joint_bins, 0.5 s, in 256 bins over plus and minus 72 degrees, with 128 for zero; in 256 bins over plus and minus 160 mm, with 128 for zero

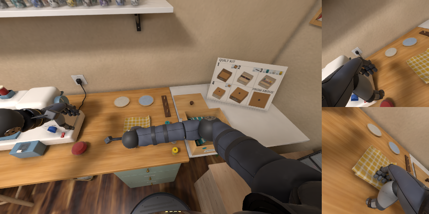R joints 56 5 -95 90 21 -86 95, 466 84 18, -4 0 -100, 100 -5 -4, 60, tips 15 9 124, 21 84 125, 4 85 125, -13 85 122, -28 87 109. L joints 33 83 -39 126 53 -51 53, 489 324 226, 13 -14 -98, -99 1 -14, 54, tips 15 -12 125, 21 -81 125, 4 -81 125, -13 -82 122, -28 -84 109. Torso joints 697. Base. Head -8 48. Camera 129 -11 657, 66 -9 -74, -14 -99 0

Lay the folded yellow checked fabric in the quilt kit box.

120 129 120 149 119 112 140 161 128 128 128 128 128 129 128 128 128 128 128 128 128 128 128 128 128 128 128 128 128 128 144 128 128 128 128 128 128 128 128 128 128 128 128 128 128 128 128 128 128 128 128 128
